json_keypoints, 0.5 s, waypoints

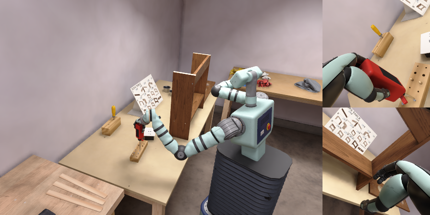R 429 -391 1017, 26 0 -97, 97 0 26, 50, tips 12 8 104, 18 70 105, 3 70 106. L 586 464 939, 10 -2 -99, -100 -1 -10, 37, tips 12 -16 105, 17 -67 106, 3 -65 106. Base. Camera -349 1306 1787, 59 -66 -47, -73 -68 4
{"right": {"points": [398.0, -391.8, 1133.0, 395.2, -391.5, 1008.1, 462.6, -391.5, 1026.0], "thumb": [12.4, 7.9, 104.3], "index": [17.9, 70.5, 105.3], "middle": [2.9, 70.3, 105.6]}, "left": {"points": [573.7, 466.3, 1058.5, 557.0, 463.9, 936.3, 614.1, 464.2, 942.0], "thumb": [12.4, -15.8, 104.6], "index": [17.3, -66.9, 105.9], "middle": [3.5, -64.6, 105.6]}, "base": [0.0, 0.0, 0.000]}

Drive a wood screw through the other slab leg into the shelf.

{"right": {"points": [399.1, -390.7, 1133.2, 395.9, -390.5, 1008.2, 463.7, -390.5, 1026.2], "thumb": [13.0, 7.1, 104.2], "middle": [2.9, 70.4, 105.7]}, "left": {"points": [574.5, 467.6, 1070.8, 564.8, 465.1, 949.3, 607.2, 465.4, 953.4], "thumb": [13.2, -42.7, 96.6], "index": [17.1, -63.9, 106.0], "middle": [3.6, -50.4, 101.6]}, "base": [-0.2, 0.0, 0.000]}
